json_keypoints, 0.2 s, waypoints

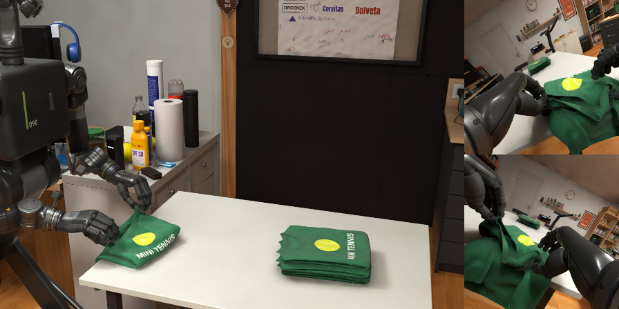R 339 -111 847, 61 29 -74, 77 -1 63, 37, tips 15 21 125, 21 73 125, 4 72 125, -13 73 122, -28 75 109. L 358 32 874, 45 -22 -86, -88 4 -47, 0, tips 18 -48 121, 22 -59 126, 5 -54 124, -13 -51 122, -27 -53 110. Base. Camera 1073 -1231 1531, -30 90 -32, 95 32 0
{"right": {"points": [265.6, -145.9, 935.4, 316.8, -111.0, 828.8, 360.7, -111.6, 864.8], "thumb": [15.0, 21.0, 124.6], "index": [21.1, 72.9, 125.4], "middle": [4.0, 72.4, 125.2], "ring": [-12.8, 73.2, 122.0], "little": [-28.0, 75.0, 109.5]}, "left": {"points": [303.4, 58.7, 977.4, 348.8, 32.3, 869.1, 366.4, 31.5, 878.5], "thumb": [17.5, -47.7, 120.7], "index": [22.2, -59.1, 125.8], "middle": [4.5, -54.5, 123.9], "ring": [-12.8, -51.5, 121.5], "little": [-27.2, -53.1, 109.6]}, "base": [0.0, 0.0, 0.000]}

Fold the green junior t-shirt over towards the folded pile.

{"right": {"points": [280.5, -145.5, 941.7, 317.0, -111.1, 828.9, 365.9, -111.6, 859.3], "thumb": [15.1, 20.6, 124.6], "index": [21.1, 72.3, 125.3], "middle": [4.0, 73.4, 125.2], "ring": [-12.7, 73.2, 122.0], "little": [-27.9, 75.2, 109.5]}, "left": {"points": [303.5, 58.3, 977.5, 348.9, 32.0, 869.1, 366.5, 31.2, 878.5], "thumb": [19.0, -65.7, 111.3], "index": [20.1, -41.0, 118.3], "middle": [4.8, -48.8, 121.0], "ring": [-12.8, -52.0, 121.5], "little": [-27.1, -53.1, 109.6]}}
